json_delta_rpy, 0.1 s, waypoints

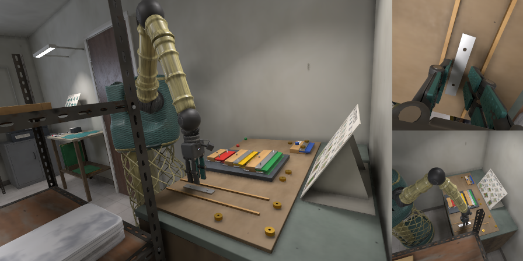R 413 -682 69, 0 0 -100, -46 -89 0, 33. Camera 563 -1425 404, -17 97 -19, 98 15 -12

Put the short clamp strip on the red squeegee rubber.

{"arm": {"position": {"x": -0.1, "y": -1.4, "z": -34.1}, "rotation": {"roll": 0.1, "pitch": 0.1, "yaw": -0.1}}}
